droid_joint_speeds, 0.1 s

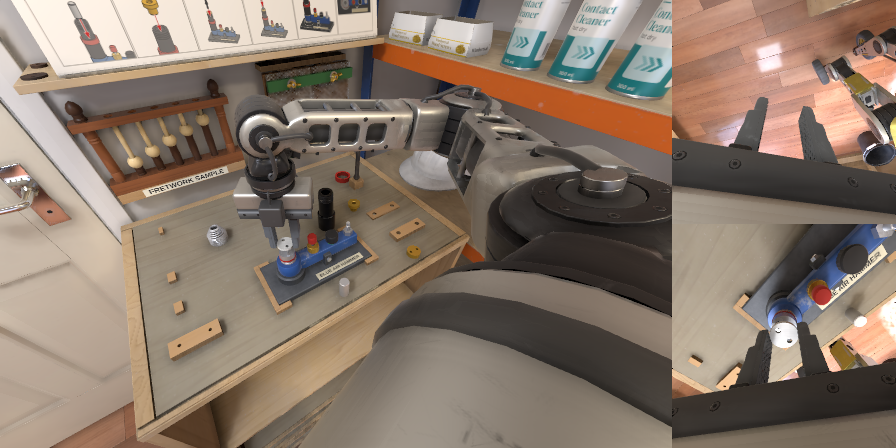R joints 71 61 -72 121 -97 96 107, 373 -243 123, 1 -1 -100, -75 -66 0, 29. L joints 124 80 -105 128 107 -101 4, 310 309 239, 0 0 -100, -71 -70 0, 35. Torso joints 475. Base. Head -49 44. Camera 94 -62 472, 47 -54 -69, -75 -66 0

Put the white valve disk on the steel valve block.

[-0.04, 0.00, -0.03, 0.00, -0.05, -0.04, 0.00, 0.78, 0.00, 0.00, 0.00, 0.00, 0.00, 0.00, 0.00, 0.68, 0.000, 0.000, 0.000, 0.00, 0.00, 0.00]
